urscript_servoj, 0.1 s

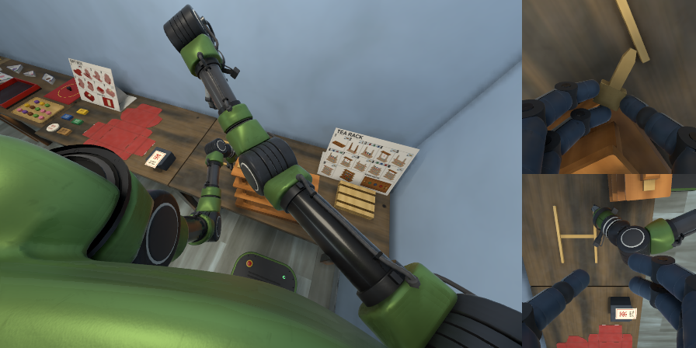R joints -54 73 49 -30 -93 -139, 555 336 1322, 0 0 -100, -100 -6 0, 34, tips 0 -26 145, 12 25 147, -12 25 147. L joints 21 9 87 36 -74 122, 560 328 889, 2 -5 -100, 82 -57 4, 12, tips 0 18 145, 12 -17 147, -12 -5 145. Torso joints 730. Base. Camera 98 26 1720, 48 17 -86, 33 -94 0
servoj([-0.9425, 1.2744, 0.8517, -0.5220, -1.6260, -2.4255]) # right
rq_move(187) # right
set_thumb([0.000, -0.026, 0.145]) # right
set_index([0.012, 0.025, 0.147]) # right
set_middle([-0.012, 0.025, 0.147]) # right
servoj([0.3610, 0.1650, 1.5216, 0.6339, -1.2856, 2.1294]) # left
rq_move(231) # left
set_thumb([0.000, 0.018, 0.145]) # left
set_index([0.012, -0.017, 0.147]) # left
set_middle([-0.012, -0.005, 0.145]) # left
set_torso([0.730])
set_base([0.000, 0.000, 0.0000])

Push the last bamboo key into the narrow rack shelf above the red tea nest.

servoj([-0.9430, 1.2738, 0.8537, -0.5223, -1.6272, -2.4256]) # right
rq_move(188) # right
set_thumb([0.000, -0.025, 0.145]) # right
servoj([0.3078, 0.2120, 1.5793, 0.7505, -1.4760, 1.8961]) # left
rq_move(255) # left
set_thumb([0.000, 0.013, 0.143]) # left
set_index([0.012, -0.008, 0.144]) # left
set_middle([-0.012, -0.003, 0.145]) # left
set_base([0.000, 0.000, 0.0002])
